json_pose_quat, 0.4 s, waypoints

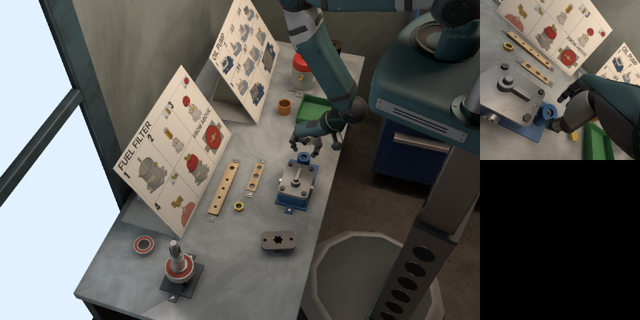R 325 53 88, 0 0 -100, 99 15 0, 26, tips 15 18 125, 15 75 125, 7 44 74. Camera -69 938 1207, 37 -52 -77, -83 -56 -2
{"arm": {"position": [0.325, 0.053, 0.088], "rotation": [0.003, 0.653, 0.757, 0.000], "gripper": 0.026, "thumb": [0.015, 0.018, 0.125], "index": [0.015, 0.075, 0.125], "middle": [0.007, 0.044, 0.074]}}

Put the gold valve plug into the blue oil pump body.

{"arm": {"position": [0.335, 0.016, 0.100], "rotation": [0.095, 0.635, 0.767, -0.002], "thumb": [0.015, 0.019, 0.125]}}
